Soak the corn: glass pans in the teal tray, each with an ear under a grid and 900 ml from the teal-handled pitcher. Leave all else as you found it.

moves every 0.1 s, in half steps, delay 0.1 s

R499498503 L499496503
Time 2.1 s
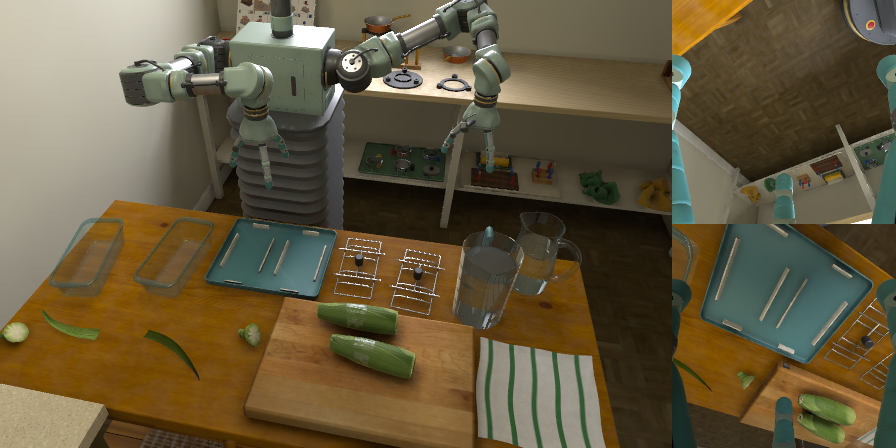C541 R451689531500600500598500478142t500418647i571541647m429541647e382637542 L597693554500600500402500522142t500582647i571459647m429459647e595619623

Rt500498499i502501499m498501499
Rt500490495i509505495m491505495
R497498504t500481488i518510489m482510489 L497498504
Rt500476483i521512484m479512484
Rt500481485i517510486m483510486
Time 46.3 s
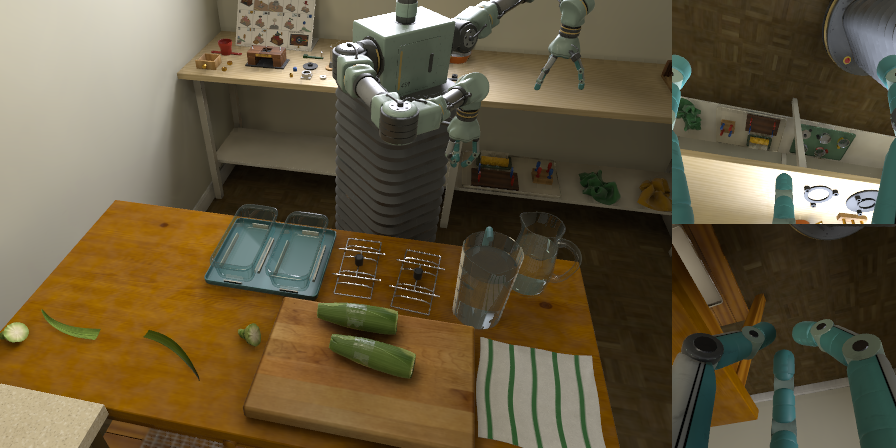C541 R593715576500600500584500554017t500484647i514508647m486508647e538657532 L681683647500600500414500448142t500582647i571459647m429459647e676623717

R423466462523512489500
R406458452531516487500
R399456447535518485500
R401456448537520484500
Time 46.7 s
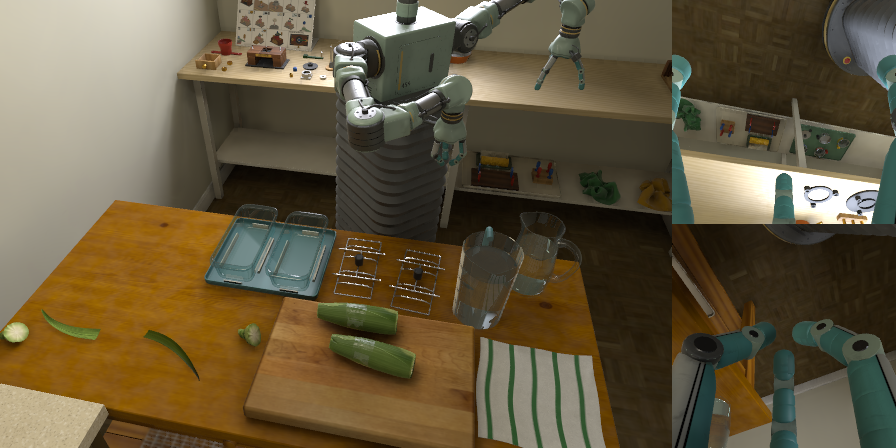C541 R580709569508598516588486545017t500484647i514508647m486508647e517659528 L681683647500600500414500448142t500582647i571459647m429459647e676623717

R411460450534522483500
R419464453534524483500
R427468455532524484500
R432472457532526484500
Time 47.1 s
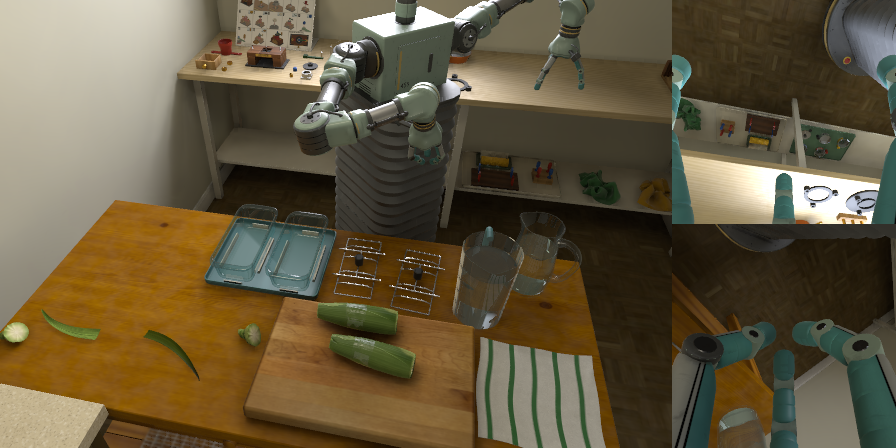C541 R564702560522591535591468527017t500484647i514508647m486508647e486663531 L681683647500600500414500448142t500582647i571459647m429459647e676623717

R441476457530528483500
R447480459529528482500
R452484461529530482500
R456486464526530481500
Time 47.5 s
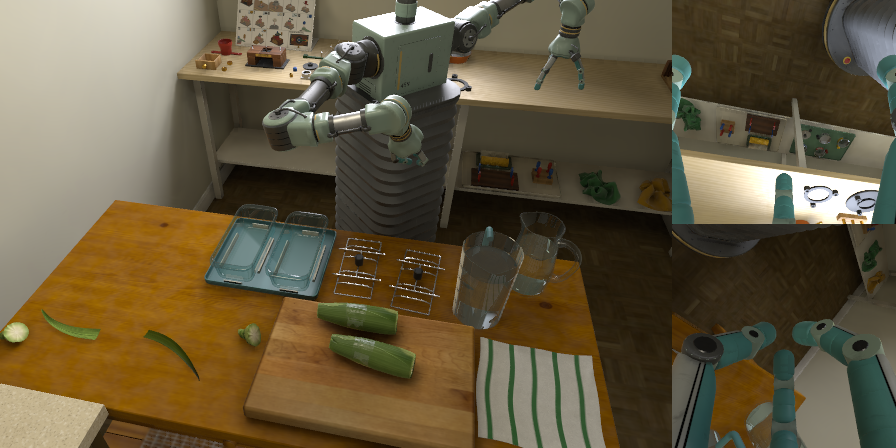C541 R554697552539580546589455504017t500484647i514508647m486508647e466666539 L681683647500600500414500448142t500582647i571459647m429459647e676623717

R464488467526530481500
R468490467526530481500
R473492467525530479500
R475496468523532480500
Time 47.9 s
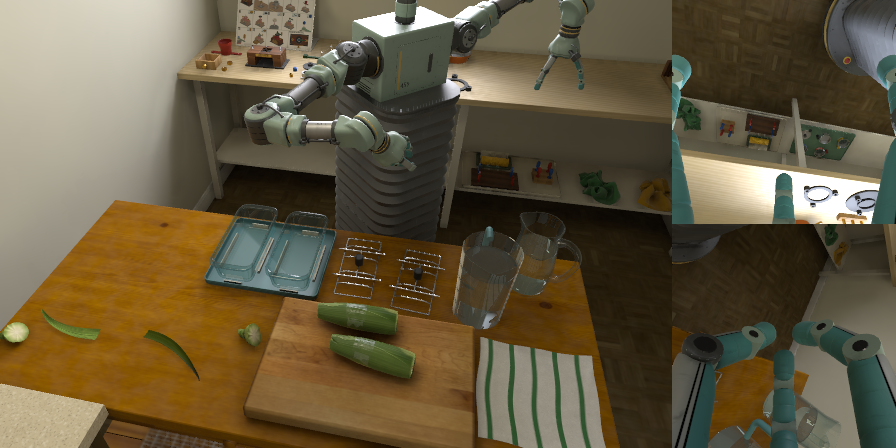C541 R548695546557565549581446478017t500484647i514508647m486508647e453666547 L681683647500600500414500448142t500582647i571459647m429459647e676623717

R481498469523532478500
R483500470523530478500
R488500470524530477500
R490502469523530478500
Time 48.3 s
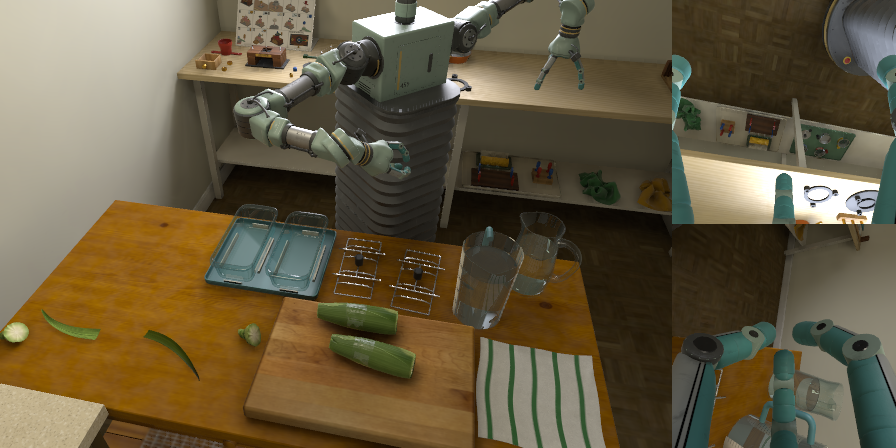C541 R545695539575549545566440455017t500484647i514508647m486508647e445666554 L681683647500600500414500448142t500582647i571459647m429459647e676623717

R494504470523532478500
R496506469523532478500
R500508469524530477500
R505510469524530475500
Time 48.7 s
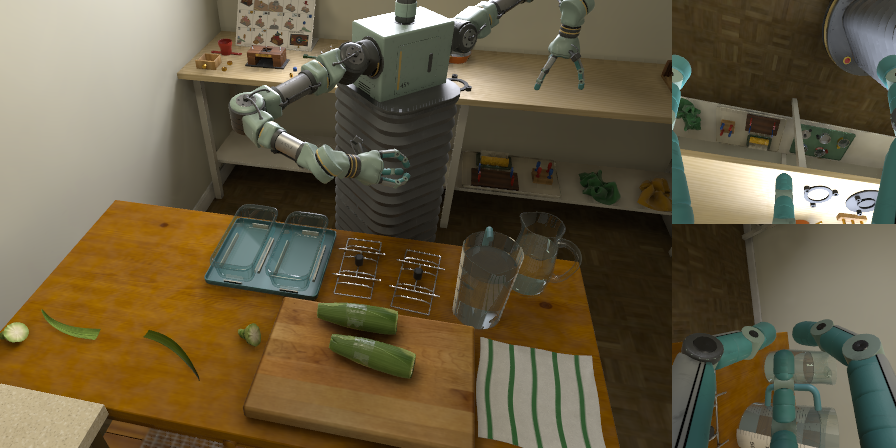C541 R545695533588531535547441434017t500484647i514508647m486508647e441665559 L681683647500600500414500448142t500582647i571459647m429459647e676623717

R511514468524530475500
R515516466524530477500
R520520464525530479500
R524520462525530479500
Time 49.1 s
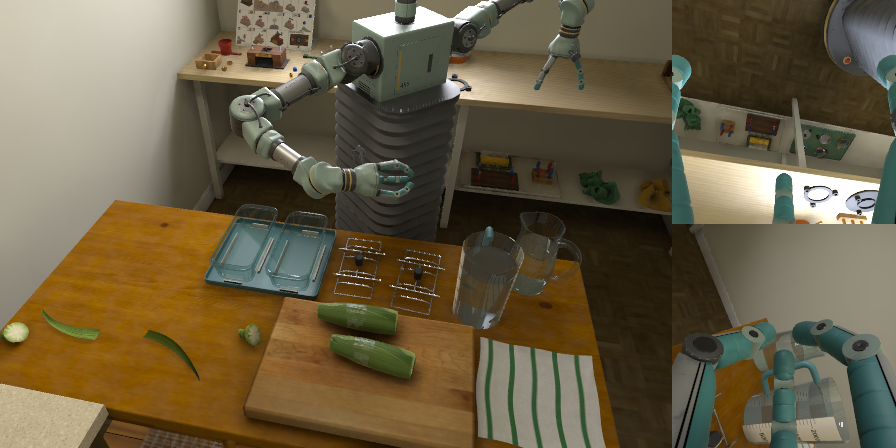C541 R547698526597513520524447419017t500484647i514508647m486508647e440668560 L681683647500600500414500448142t500582647i571459647m429459647e676623717

R530524461526530481500
R535528458527532482500
R544532454529532486500e531552485
R552536450530530488500e537558484
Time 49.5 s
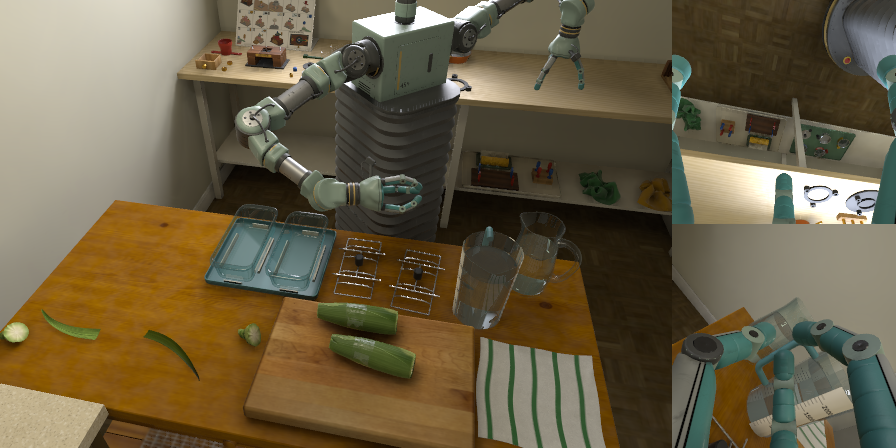C541 R553703518600499502501460408017t500484647i514508647m486508647e443676559 L681683647500600500414500448142t500582647i571459647m429459647e676623717

R561538448532528493500e547564482
R569544444534528497500e553566481
R575546444535528503500
R580550441534528510500
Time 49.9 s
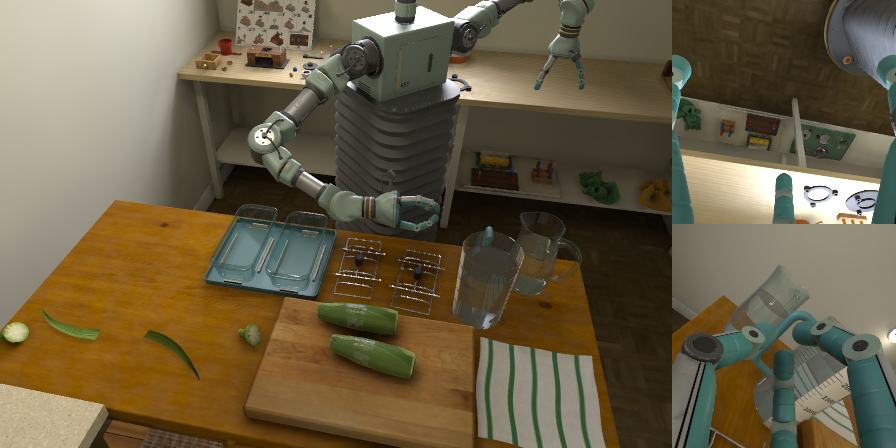C541 R565710507599496483483480403017t500484647i514508647m486508647e451687555 L681683647500600500414500448142t500582647i571459647m429459647e676623717

R585550441532526516500
R583548442528526520500
R568540453520520519500
R550528467514516515500
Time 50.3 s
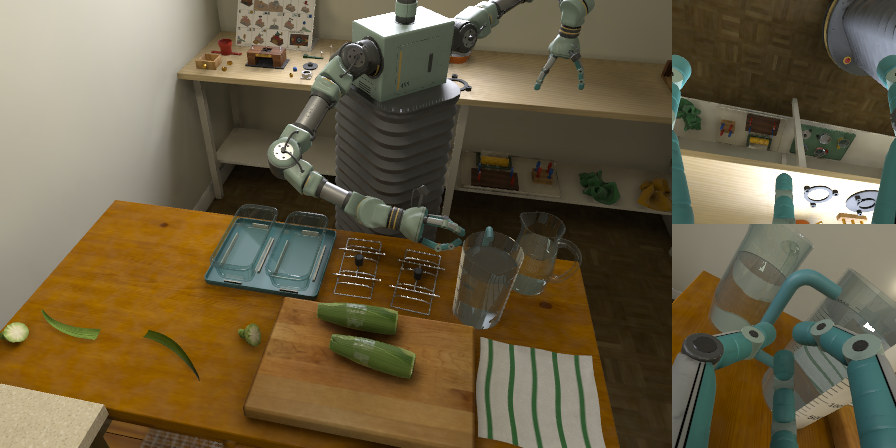C541 R580721495594510468468497405017t500484647i514508647m486508647e464695549 L681683647500600500414500448142t500582647i571459647m429459647e676623717

R526514481509508509500
R510504493504504505500
hold
R497498504
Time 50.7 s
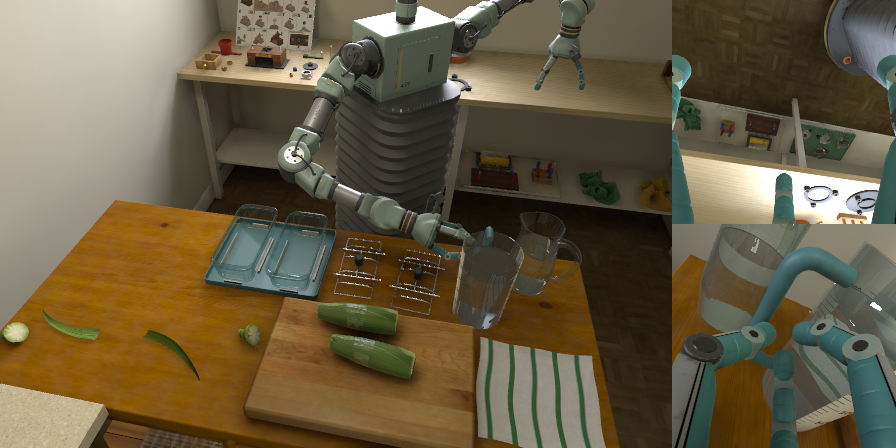C541 R585724491592518464464500407017t500484647i514508647m486508647e471695545 L681683647500600500414500448142t500582647i571459647m429459647e676623717

hold
Rt500490500i499499500m501499500
Rt500485500
Rt500474505
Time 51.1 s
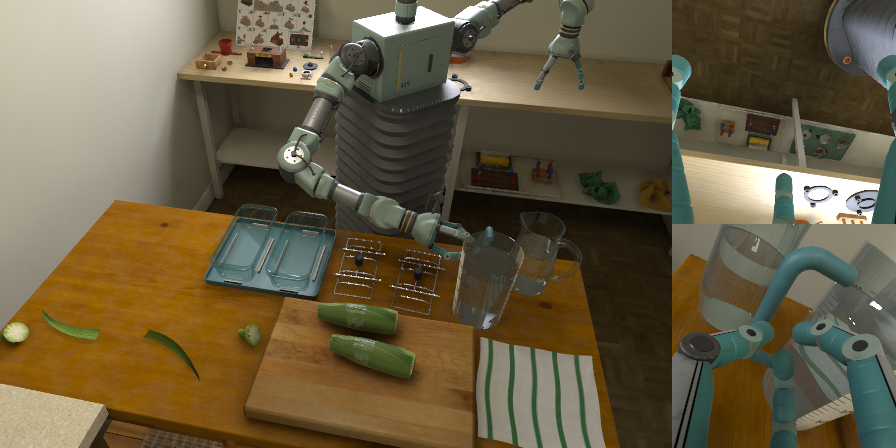C541 R585724491592518464464500407019t500479647i514508647m486508647e471696546 L681683647500600500414500448142t500582647i571459647m429459647e676623717

Rt500474503
Rt500474501
Rt500473498
Rt500475497
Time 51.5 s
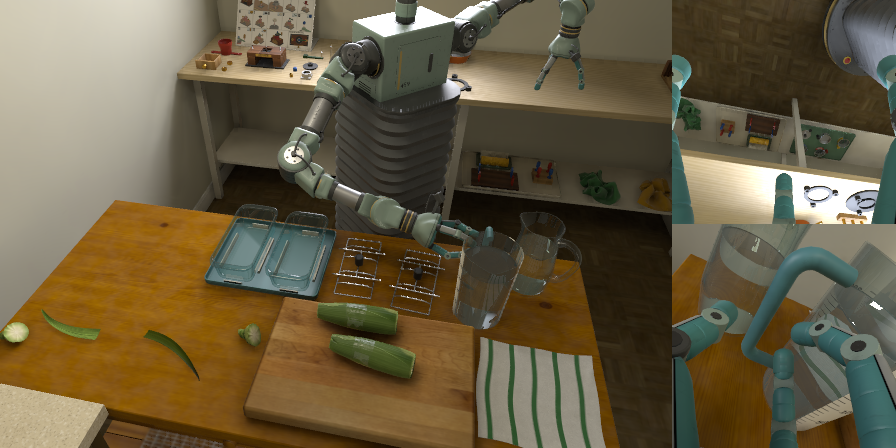C541 R585724491592518464464500407039t500447650i513507647m487507647e471696546 L681683647500600500414500448142t500582647i571459647m429459647e676623717

Rt500481497
Rt500486497
Rt500489498
Rt500491498
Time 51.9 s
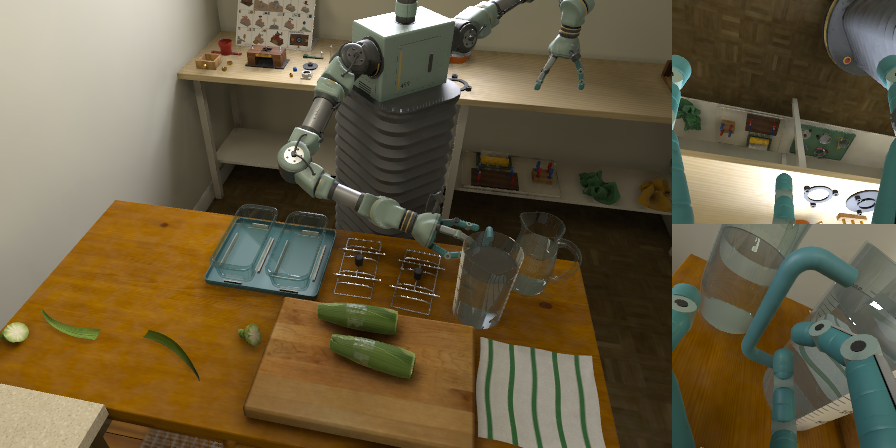C541 R585724491592518464464500407056t500423647i513507647m487507647e471696546 L681683647500600500414500448142t500582647i571459647m429459647e676623717

Rt500492498
Rt500491497
Rt500491497
R500498500t500492496
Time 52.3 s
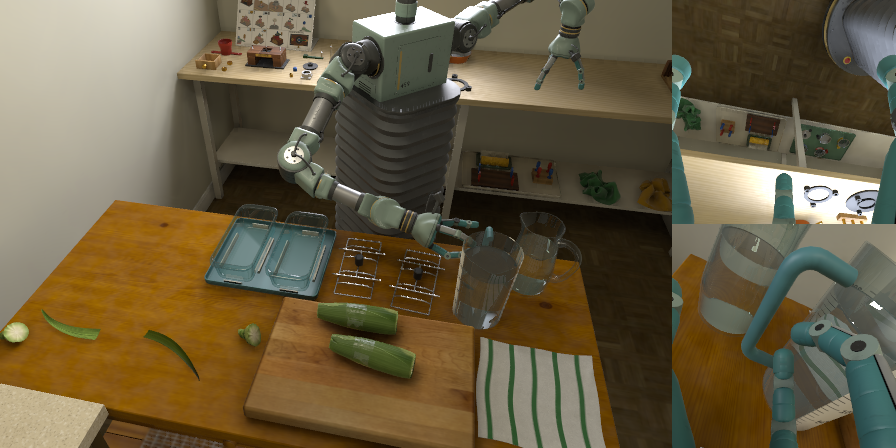C541 R585724491592518464464500407064t500411644i513507647m487507647e471696546 L681683647500600500414500448142t500582647i571459647m429459647e676623717

R513502496
R531504490500498500500
R548508484500496500500
R553508481498496501500
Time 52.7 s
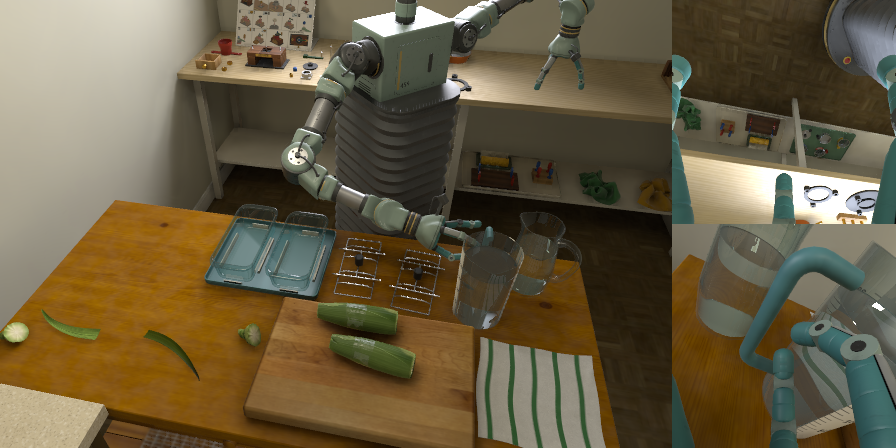C541 R589725490592518465464500407068t500405640i513507647m487507647e474696544 L681683647500600500414500448142t500582647i571459647m429459647e676623717

R557510484496494502500
R554508487494494501500
R550506489492494502500
R547506492490494503500
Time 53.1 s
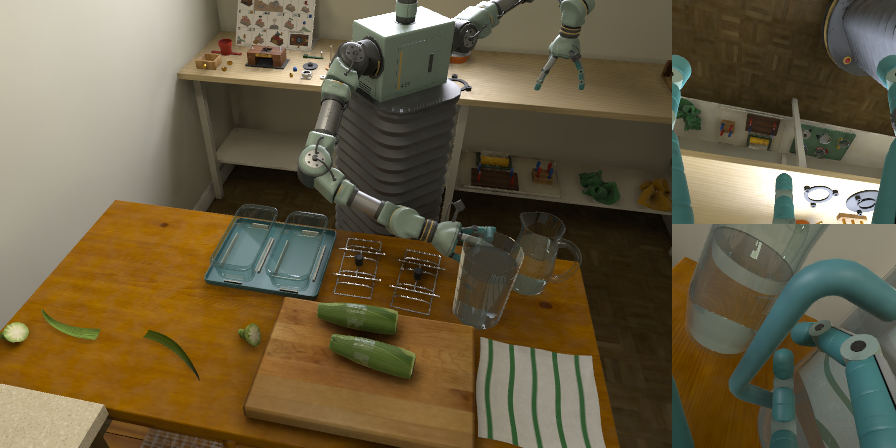C541 R600727487593517468468497405068t500405640i513507647m487507647e485695540 L681683647500600500414500448142t500582647i571459647m429459647e676623717

R542502495487494504500
R538502500485494505500
R529500504487496504500
R521500507488498503500
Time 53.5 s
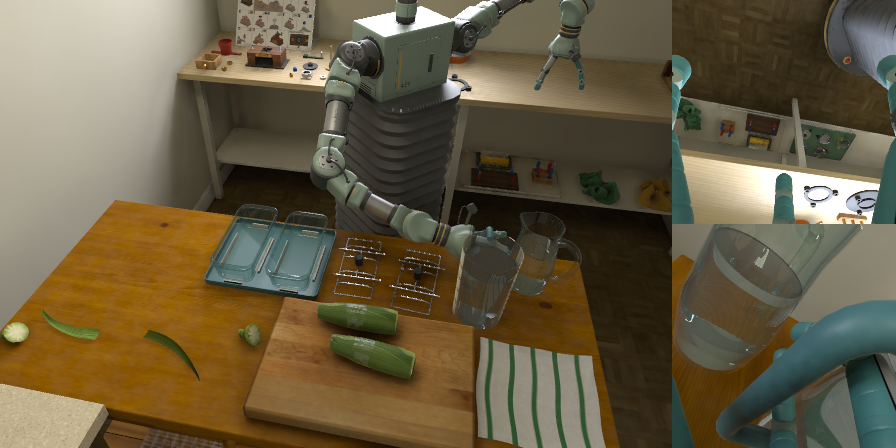C541 R608728486594517470472489405068t500405640i513507647m487507647e494695538 L681683647500600500414500448142t500582647i571459647m429459647e676623717

hold
R502498504
hold
hold
Rt500522507i533519500m467520500
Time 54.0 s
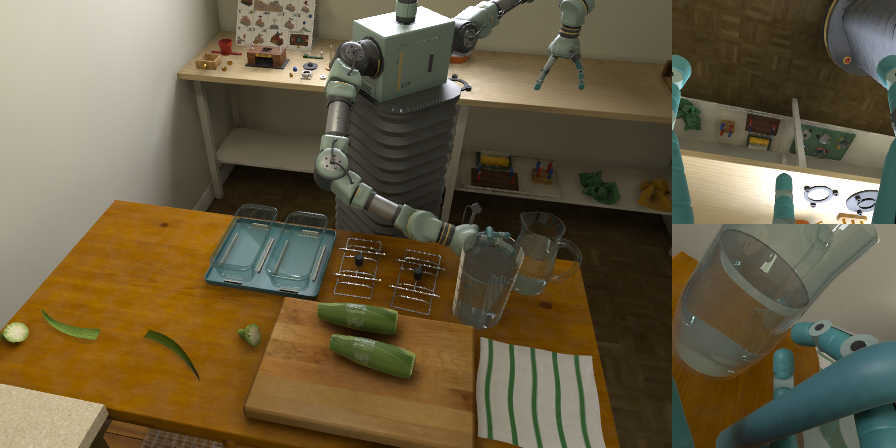C541 R610728487594517470472485405068t500405640i513507647m487507647e496697538 L681683647500600500414500448142t500582647i571459647m429459647e676623717

Rt500530506i543525500m457525500
Rt500516504i544526499m456526499
Rt500495500i535520497m466520498
Rt500484497i537519490m463520491
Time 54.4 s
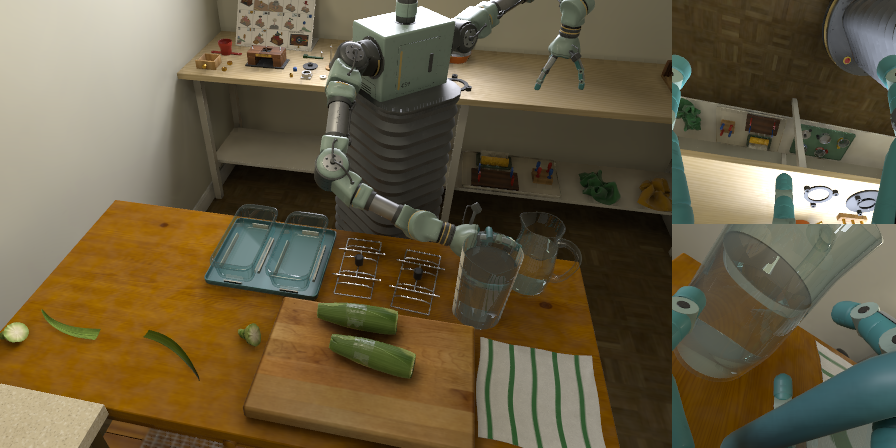C541 R611729487594517470473485405102t500430647i547529649m455527649e496697538 L681683647500600500415500448142t500582647i571459647m429459647e676623717

Rt500477490i537518483m456523478
Rt500477486i544522467m453524467
Rt500478484i537519464m457523461
R488496495497502504500i529514466m463521459
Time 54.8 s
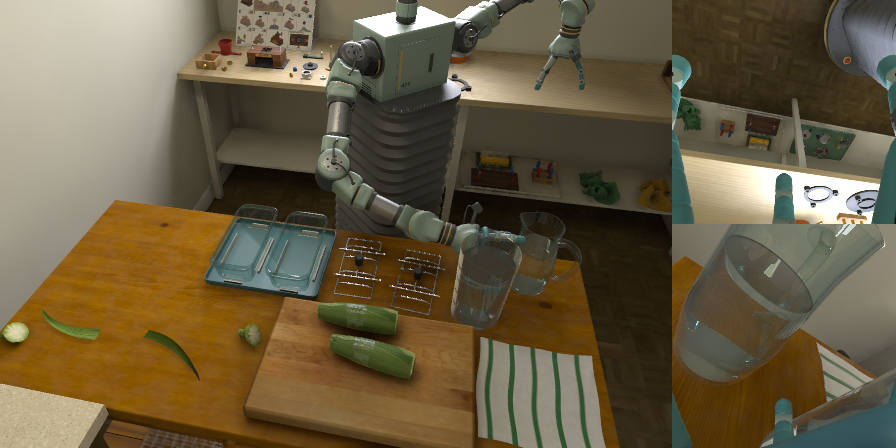C541 R611728488594516471473486405142t500404638i584550638m424544644e497697538 L681683647500600500415500448142t500582647i571459647m429459647e676623717

Ri518508473m470518459
Rm478514462
R489496505495500507500i509505484
R492496511491494509500t500500499i508504487m487508475
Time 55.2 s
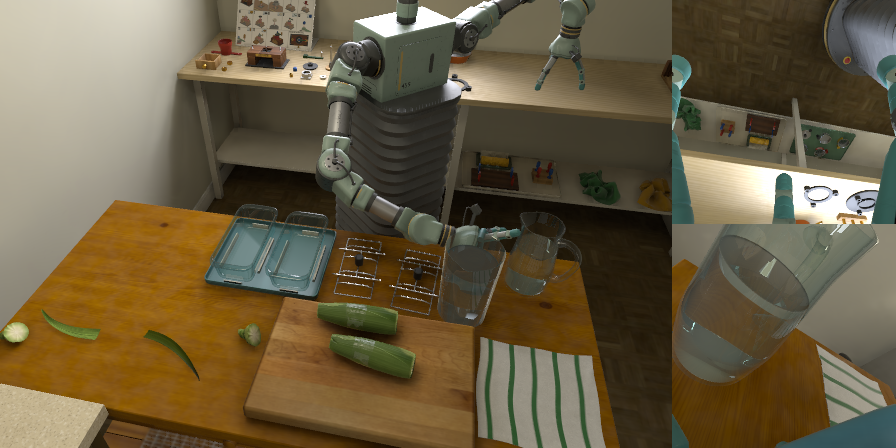C541 R611728486595515472474487404142t500391628i605560618m395560619e497696538 L681683646500600500414500448142t500582647i571459647m429459647e676623717

R493494512490490512500i507504488m488508477
R495492513488486512500i506503490m490508479
R495488513486484511500i505503491m490508480
R494486514486482511500i503502493m491508482
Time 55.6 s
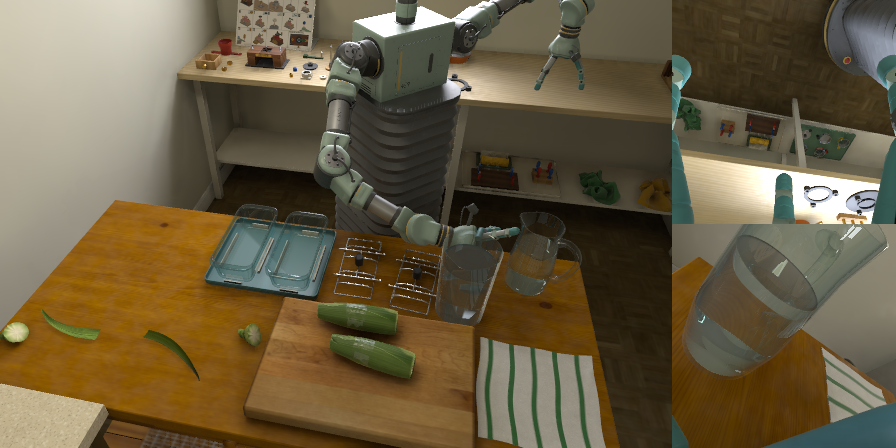C541 R610729488596518479482484403142t500391627i605560618m395559619e497692536 L681683646500600500414500448142t500582647i571459647m429459647e676623717

R494484514484482512500i502502495m493507484
R495482513483480515500i501501496m494507486
R495480513481480516500i500499498m495506488
R498478514479480517500i499498498m497506489
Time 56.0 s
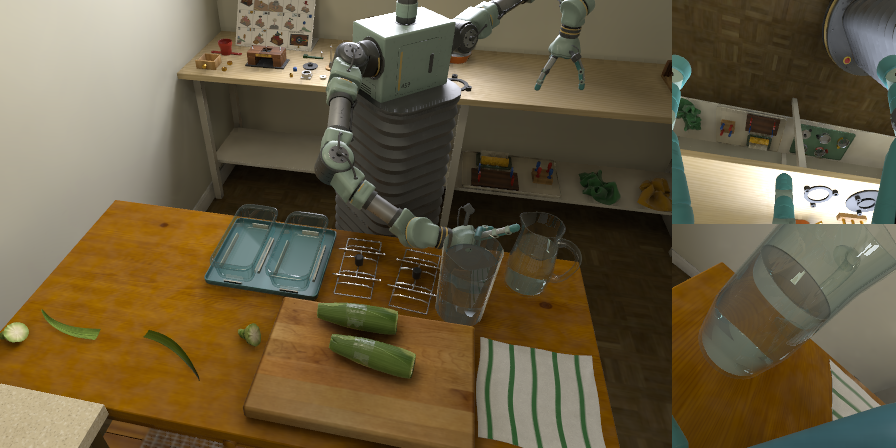C541 R609729491598519491494481402142t500392627i603561619m395559618e498687534 L681683646500600501414500448142t500582647i571459647m429459647e676623718

R498478514478480519500i500498497m498506491
R499478516478480519500i502499495m500505492
R497464512480486519500i503500493m499506491
R496450511i504501491m498506489
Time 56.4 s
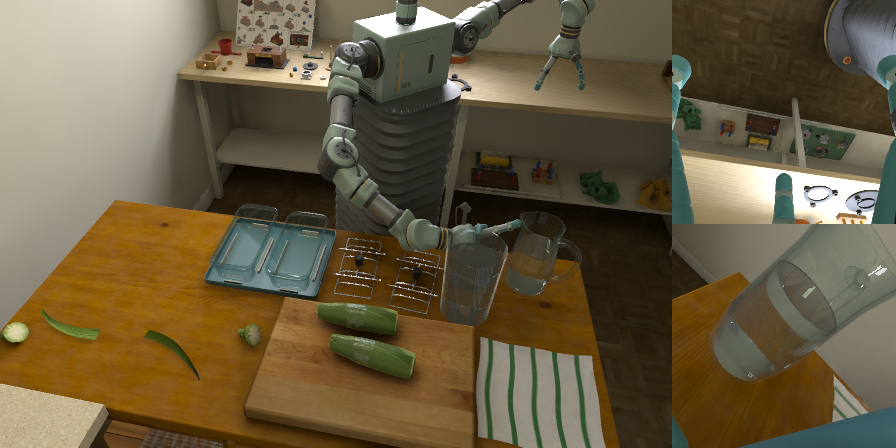C541 R609727493598520502506477403142t500392627i600559623m397558621e501683532 L681683646500600501414500448142t500582647i571459647m429459647e676623718

R491424509484498517500i505501490m497507488
R486404511486502516500i505501490m497507488
R474390519487502515500i505501489m497507488
R463386529487502515500i505502489m496506487
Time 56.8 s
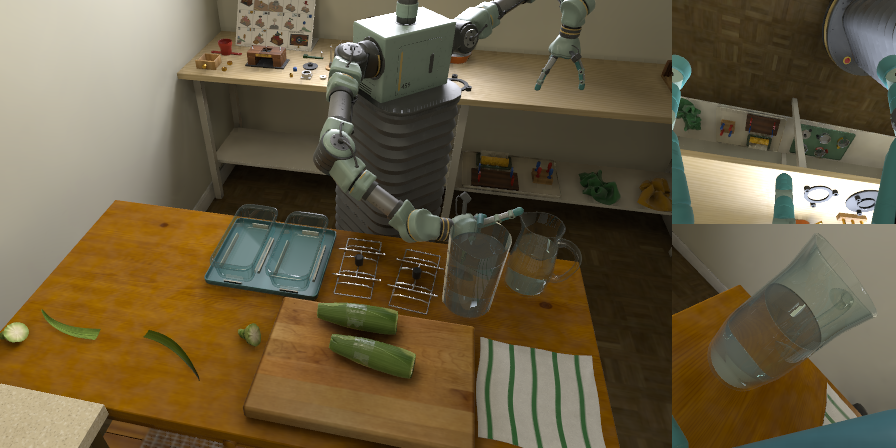C541 R607718495598520504509478403142t500392627i602559621m399559623e497676530 L681683646500600501414500448142t500582647i571459647m429459647e676623718

R449394541487502515500i505502489m496506487
R436406551486502513500i504501490m496506487
R422428560488502512500i504501491m496506487
R414444566488502512500i503501491m495506487
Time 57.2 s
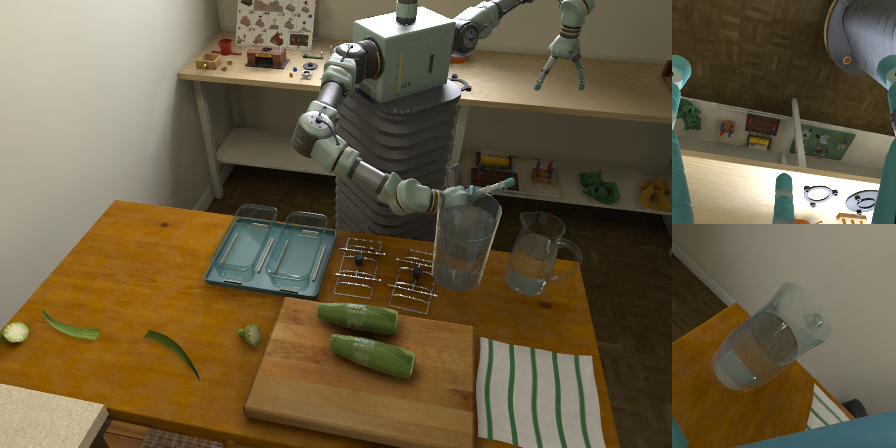C541 R599700501598521503507481402142t500392627i604560619m399559623e482663532 L681683646500600501414500448142t500582647i571459647m429459647e676623718

R410462571488502512500i503501492m495506487
R408474571488500512500i503501492m495506487
R407486574491500513500i503501492m495506487
R409490573491500513500i503501492m495506487
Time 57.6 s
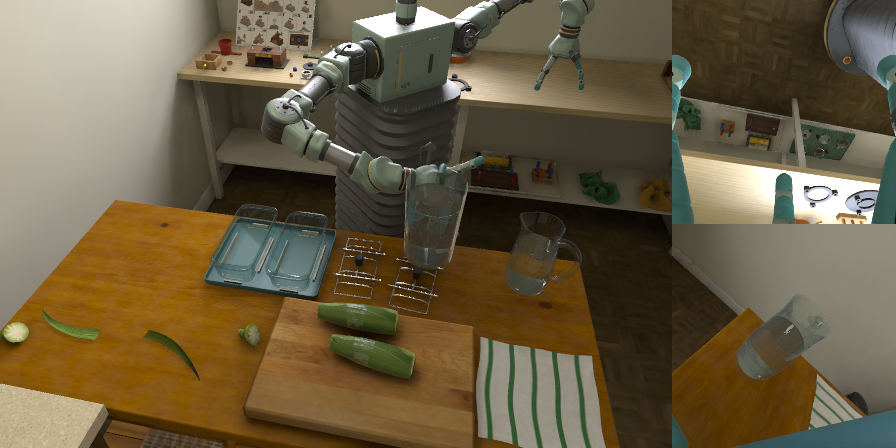C541 R582693512598520501504483401142t500392627i604560619m399559623e463659540 L681683646500600501414500448142t500582647i571459647m429459647e676623718

R410494575491500513500i503501492m495506487
R412496574488500512500i503500492m495506487
R412500576488500512500i503500492m495506487
R412500576491498513500i503500492m495506487
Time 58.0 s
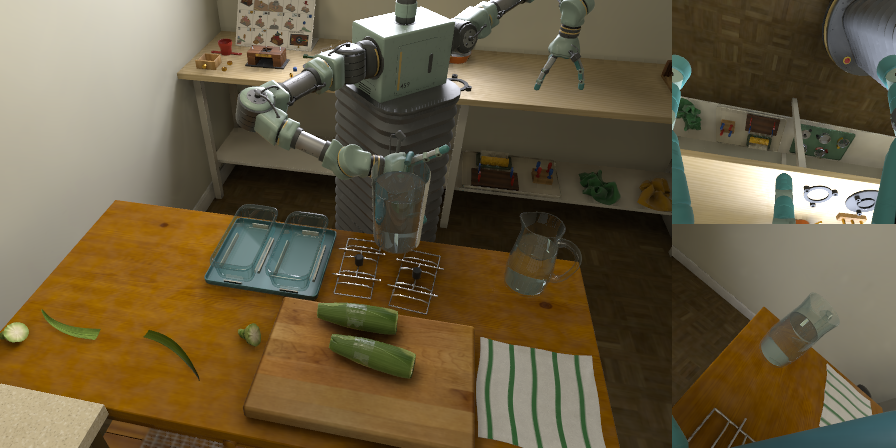C541 R564692524598519499502487401142t500392627i604560619m399559623e445657553 L681683646500600501414500448142t500582647i571459647m429459647e676623718

R414502575491498513500i503501492m495506487
R415502572493500512500i503501492m495505487e432518602
R415500568495502512500i503501492m495505487e442500604
R413498567i503501492m495505487e448472603
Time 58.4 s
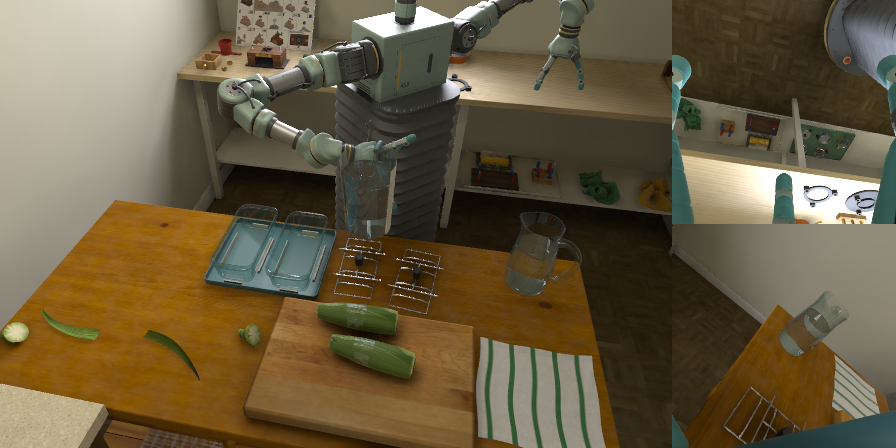C541 R546693538598518498500488401142t500392627i604560619m399559623e430661573 L680683646500600501414500448142t500582647i571459647m429459647e676623717

R409498569494500514500i503501492m495506487e453458610
R406502572490498516500i503501492m495506487
R404498573490500516500i503500492m495506487
R403498574492500515500i503500492m495506487
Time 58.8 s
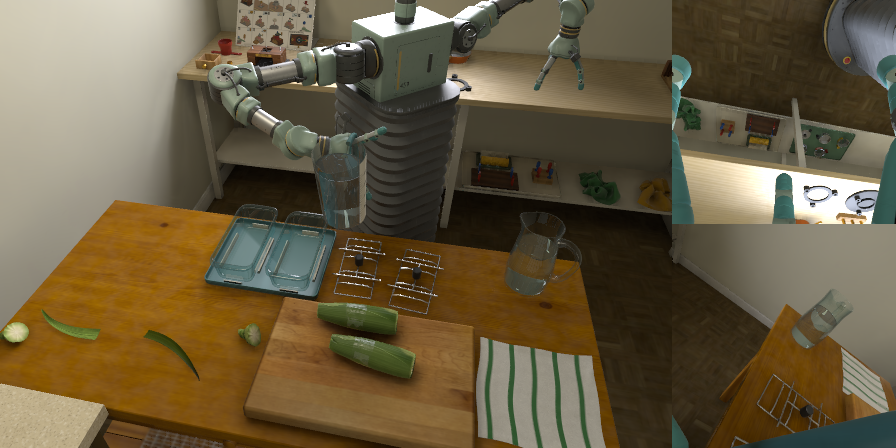C541 R530692549599516497498493400142t500392627i604560619m399558623e421659595 L681683646500600501414500448142t500582647i571459647m429459647e676623717

R403496574492500515500i503500492m495506487e484452628
R403496574492500515500i503501492m495505487e494452625
R404496573493500517500i503501492m495505487e503456621
R404496573493500517500i503501492m495505487
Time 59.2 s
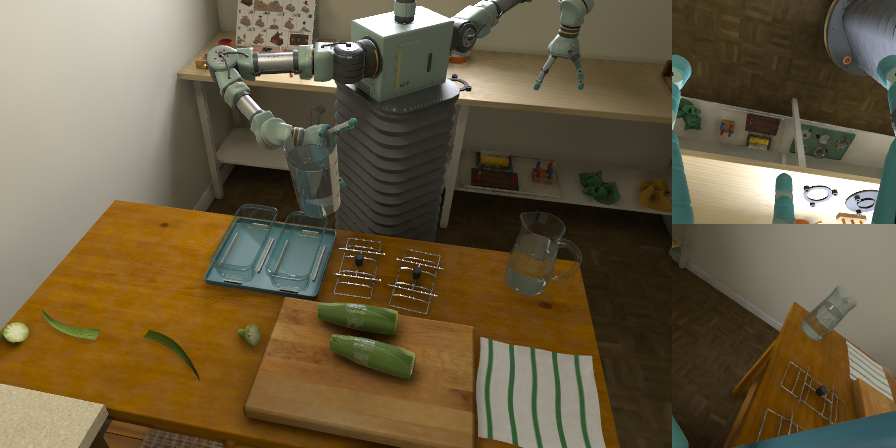C541 R512693562599515495496496400142t500392627i604560619m399558623e417655618 L680683647500600500414500448142t500582647i571459647m429459647e676622717

R404494573492500515500i503501492m495506487
R402494572492500515500i503500492m495506487e520450597
R407502570494500514500i503500492m495506487e521448579
R413514564494500514500i503500492m495506487e517436545
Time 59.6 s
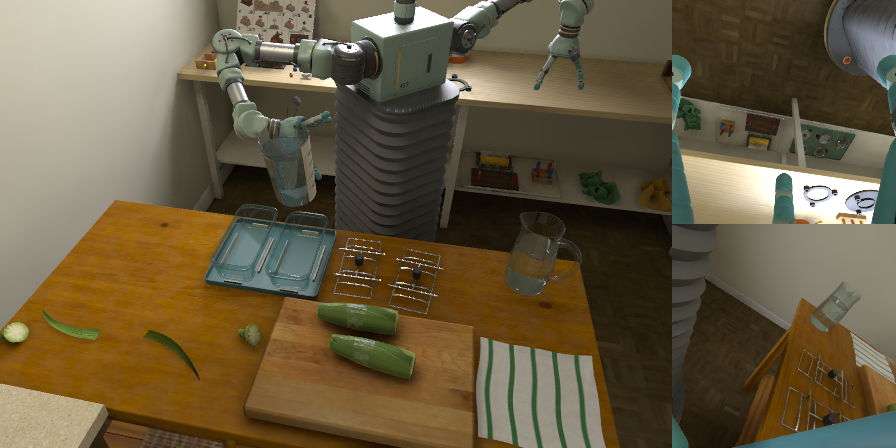C541 R494693574599515494494498400142t500392627i604560619m399558623e420650637 L680683647500600501415500448142t500582647i571459647m429459647e676623717

R431526554494500514500i503501492m495505487e511434514
R447530541494500514500i503501492m495505487e506444495
R467526529497498512500i503501492m495505487e502458481
R483520519499498512500i503501492m495505487e500468478
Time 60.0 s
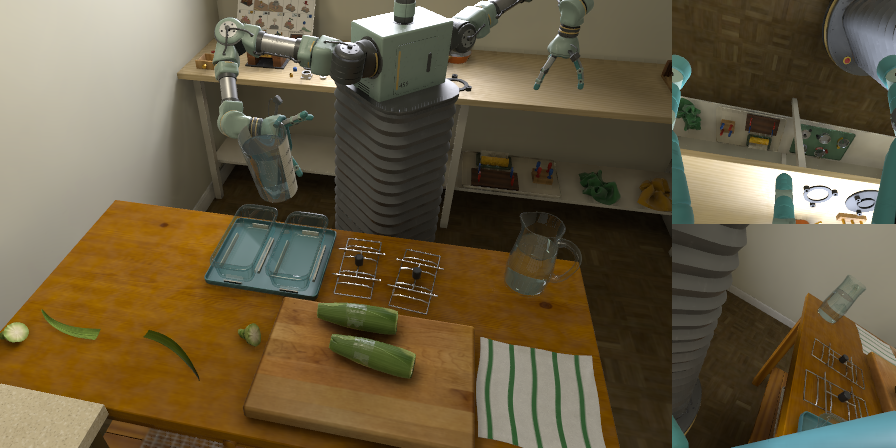C541 R481699584599514493492501400142t500392627i604560619m399558623e421644641 L680683647500600500414500448142t500582647i571459647m429459647e676623717

R495512512499498512500i503501492m495505487
R500508509499498512500i503501492m495505487
R502506508499500512500i503501492m495505487
R502506508499500512500i503500492m495505487
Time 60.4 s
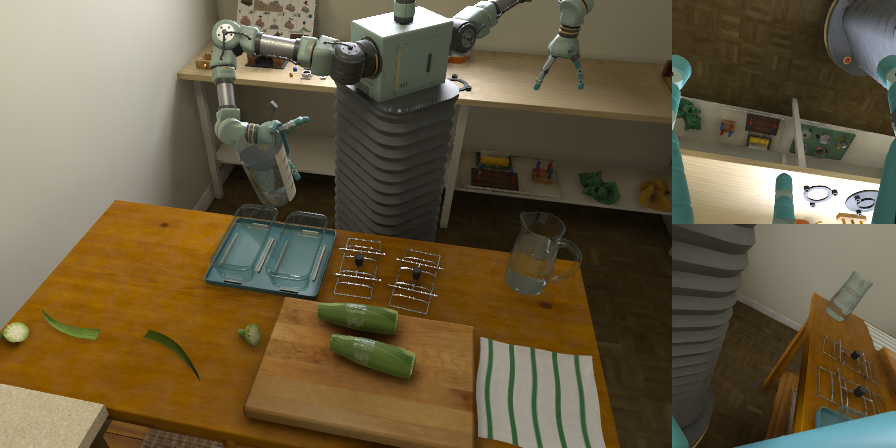C541 R479703586599511495494509401142t500392627i604560619m399558623e420643636 L680683647500600501414500448142t500582647i571459647m429459647e676623717

R501506506499500512500i503500492m495505487
R501504506497500512500i503500492m495505487
R500502504494500514500i503501492m495505487
Ri503501492m495505487
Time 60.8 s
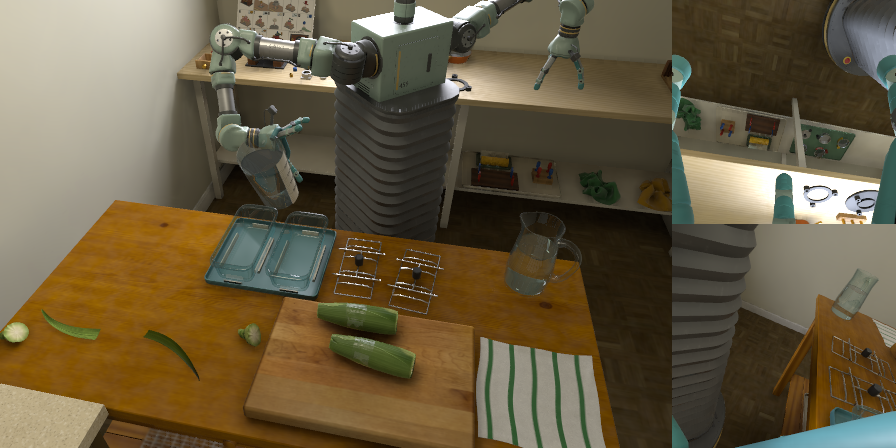C541 R479706587600508496494517402142t500392627i604560619m399558623e419645632 L680683647500600500414500448142t500582647i571459647m429459647e676623717

R500492504488500517500i503501492m495505487
Ri503501492m495505488
Ri503501492m495505488
Ri503501492m495505488
